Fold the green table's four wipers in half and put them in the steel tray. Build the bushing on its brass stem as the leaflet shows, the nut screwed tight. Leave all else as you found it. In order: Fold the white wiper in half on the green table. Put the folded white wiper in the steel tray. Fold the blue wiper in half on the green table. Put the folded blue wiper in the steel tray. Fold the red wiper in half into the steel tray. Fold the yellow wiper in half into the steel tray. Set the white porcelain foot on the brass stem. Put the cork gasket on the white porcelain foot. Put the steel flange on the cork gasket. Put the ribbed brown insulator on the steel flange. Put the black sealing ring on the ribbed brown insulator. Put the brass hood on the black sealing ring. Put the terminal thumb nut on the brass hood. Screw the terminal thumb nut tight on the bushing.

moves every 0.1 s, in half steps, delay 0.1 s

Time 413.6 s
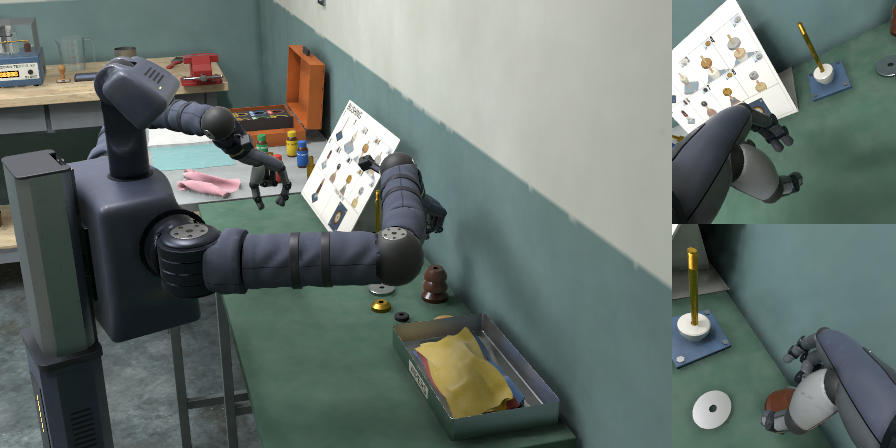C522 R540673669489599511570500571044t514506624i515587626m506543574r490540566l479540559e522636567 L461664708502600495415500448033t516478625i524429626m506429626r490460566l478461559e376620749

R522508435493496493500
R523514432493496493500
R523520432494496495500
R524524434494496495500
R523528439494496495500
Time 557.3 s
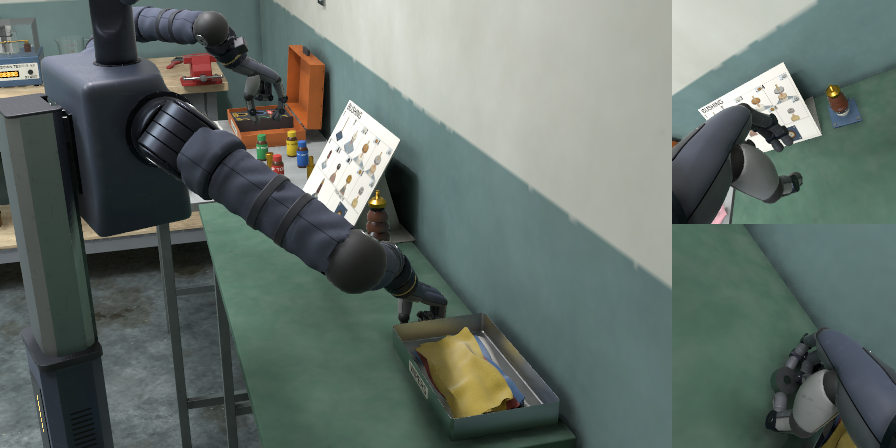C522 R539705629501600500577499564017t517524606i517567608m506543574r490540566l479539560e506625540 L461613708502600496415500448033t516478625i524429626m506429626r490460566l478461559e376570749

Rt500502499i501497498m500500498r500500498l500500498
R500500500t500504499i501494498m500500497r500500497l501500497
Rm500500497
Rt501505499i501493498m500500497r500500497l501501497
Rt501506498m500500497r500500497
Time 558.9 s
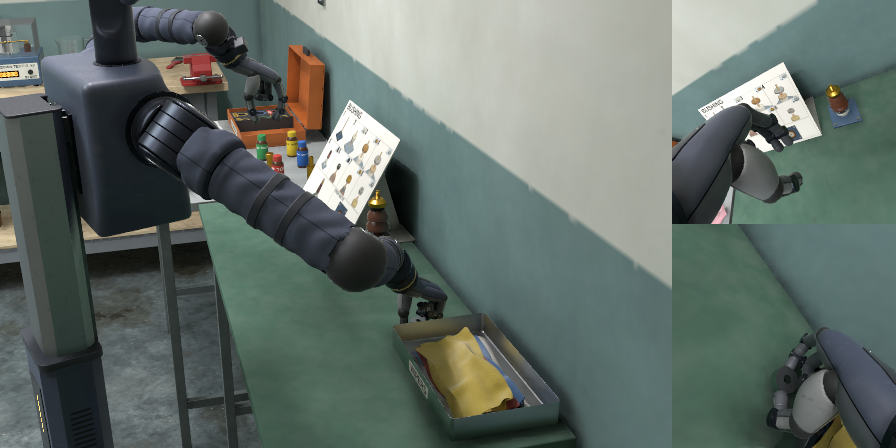C522 R538702629501600500577499564015t517525607i517567608m506545563r490542557l478542551e506624539 L461613708502600496415500448033t516478625i524429626m506429626r490460566l478461559e376570749

R500486500
R500490500
R500494500
R500496500
hold
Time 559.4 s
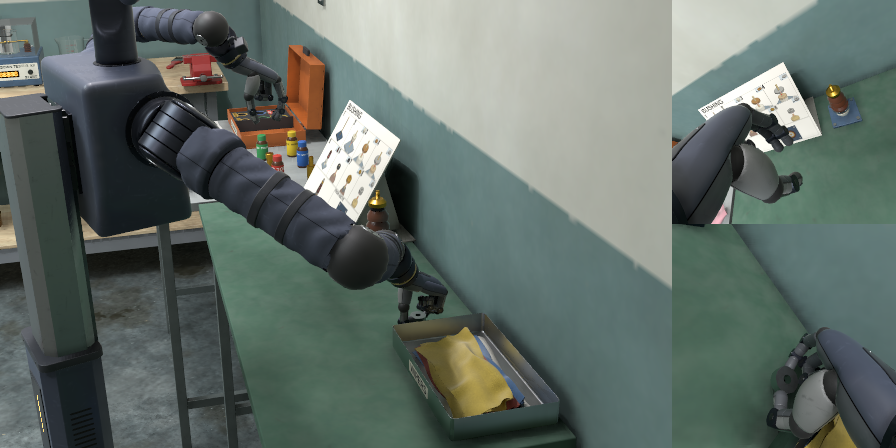C522 R539700629501600500577499564016t517525607i517567608m506545563r490542556l478542551e507623538 L461613708502600496415500448033t516478625i524429626m506429626r490460566l478461559e376570749

hold
R500498500
R498486501
R497472507
R498458511
R496446515
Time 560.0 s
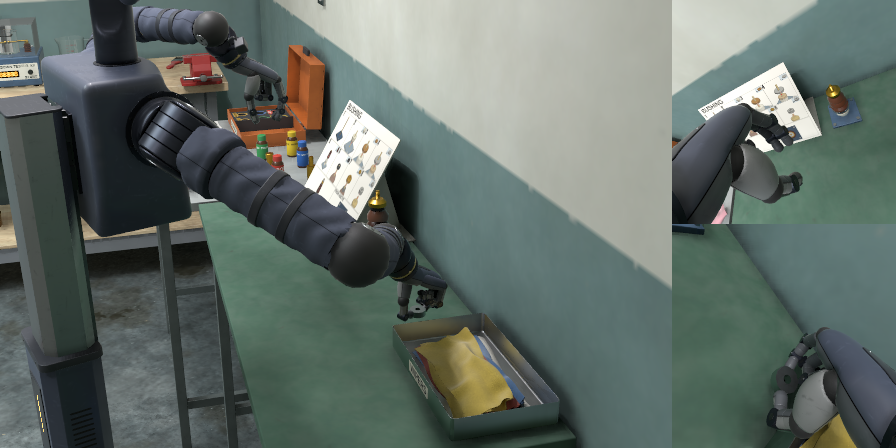C522 R538696630501600500577499564016t517525607i517567608m506545563r490542556l478542551e507622538 L461613708502600496415500448033t516478625i524429626m506429626r490460566l478461559e376570749

R495438521500498500500
R494436526
R494444529498498501500e517480517
R494450533e519482523
R493456539501498502500
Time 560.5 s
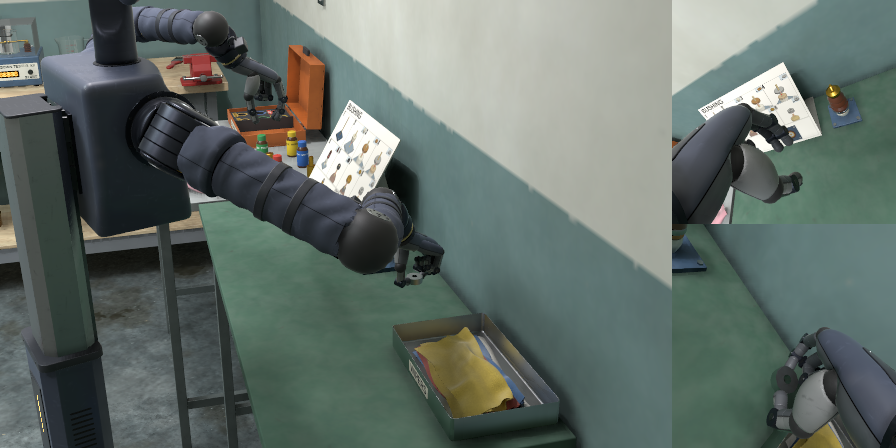C522 R537680636501600500576499565016t517525607i517567608m506545563r490542556l478542551e510617540 L461613708502600496415500448033t516478625i524429626m506429626r490460566l478461559e376570749

R491458543
R489458550500498500500
R487460554
R487462558
R488464563
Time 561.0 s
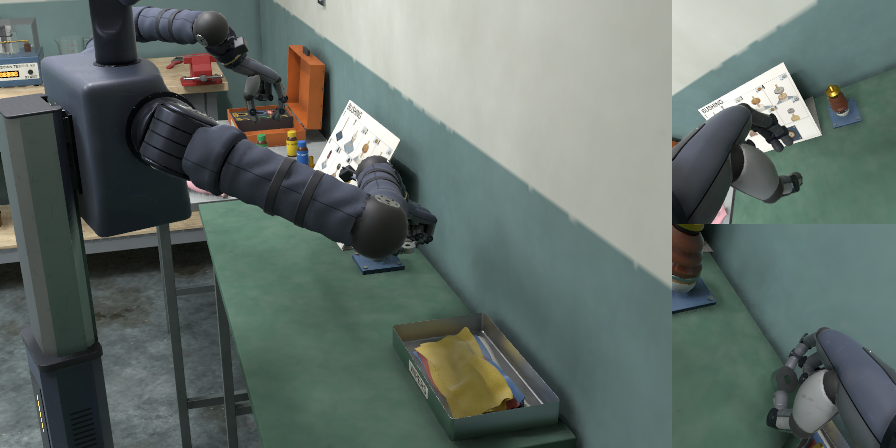C522 R534669649500600500575500566016t517525607i517567608m506545563r490542556l478542551e514616550 L461613708502600496415500448033t516478625i524429626m506429626r490460566l478461559e376570749

R486466566
R486468569500498500500e513490567
R486470569
R487472571
R485476572
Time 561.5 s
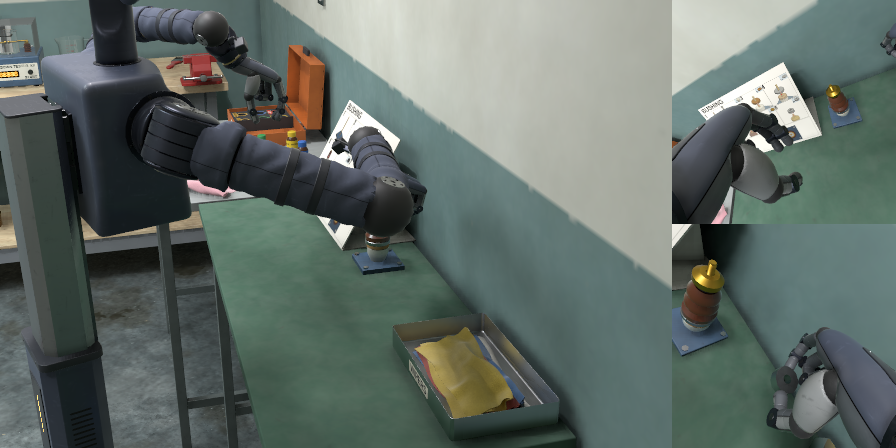C522 R531661667500600500575500566016t517525607i517567608m506545563r490542556l478542551e518614568 L461613708502600496415500448033t516478625i524429626m506429626r490460566l478461559e376570749

R484480573
R485484572502498499500
R486488569
R484492568500498500500e490490569
R486496569
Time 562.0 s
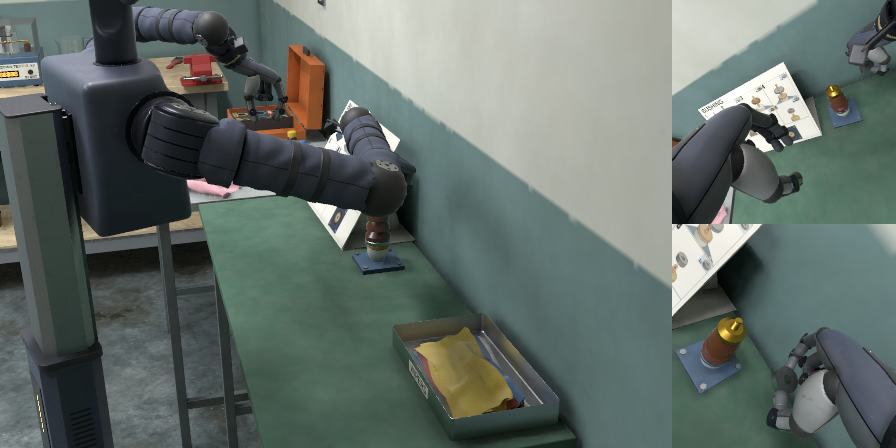C522 R527657687500600500574500567016t517525607i517567608m506545563r490542556l478542551e517614587 L461613708502600496415500448033t516478625i524429626m506429626r490460566l478461559e376570749

R485498572502498499500
R485500572
R485500562502498499500
R489502550
R493508532
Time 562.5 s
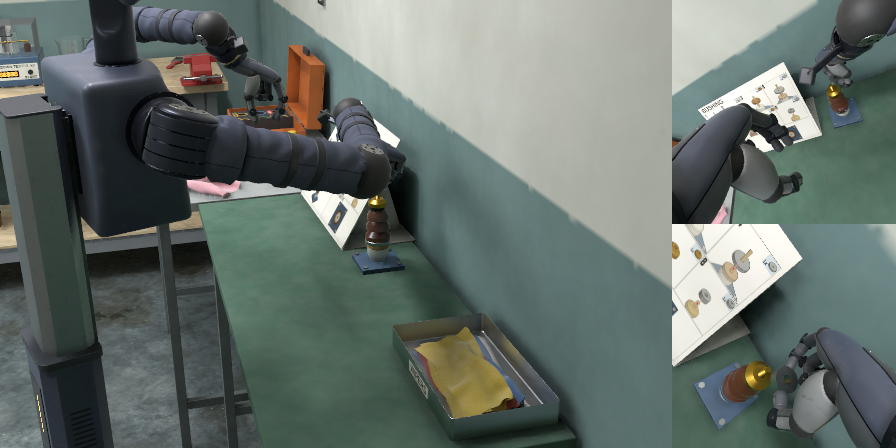C522 R523657705500600500573500568016t517525607i517567608m506545563r490542556l478542551e511612605 L461613708502600496415500448033t516478625i524429626m506429626r490460566l478461559e376570749

R496514518
R497512507
hold
R500500500
hold
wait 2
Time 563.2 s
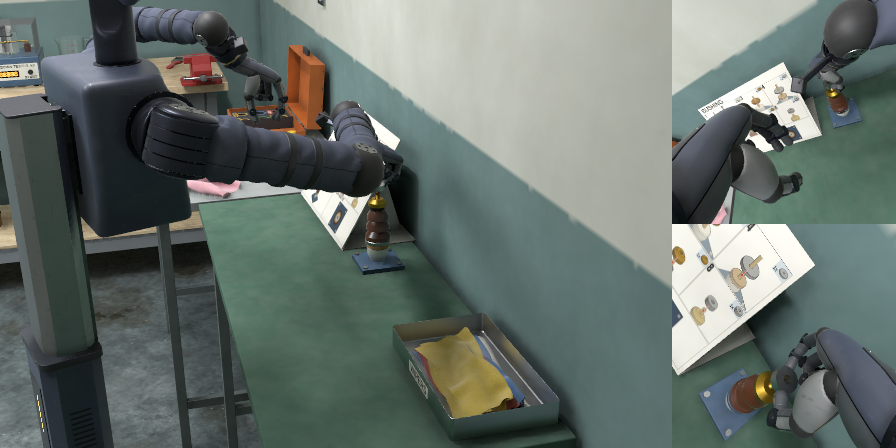C522 R522659709500600501573499568016t517525607i517567608m506545563r490542556l478542551e509613610 L461613708502600496415500448033t516478625i524429626m506429626r490460566l478461559e376570749

hold
R499502498
hold
R500502500
R500502500
hold
R499502498
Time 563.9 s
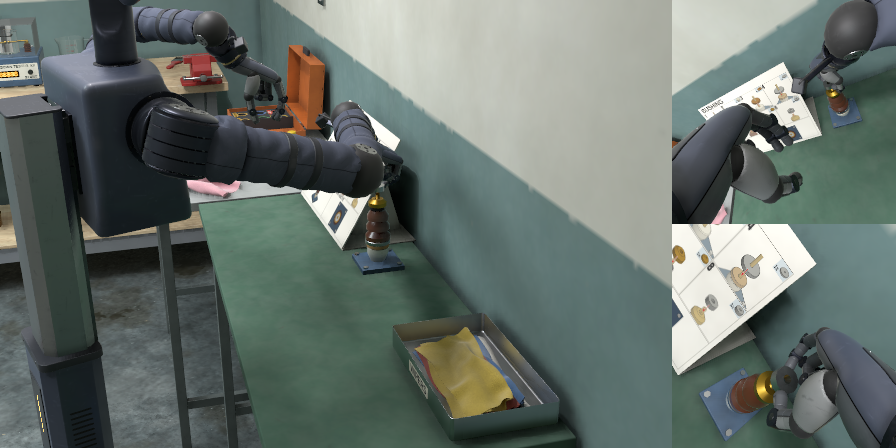C522 R522660709500600501573499568016t517525607i517567608m506545563r490542556l478542551e509614610 L461613708502600496415500448033t516478625i524429626m506429626r490460566l478461559e376570749

R499502498
R500504500
hold
R500502500
R499502498
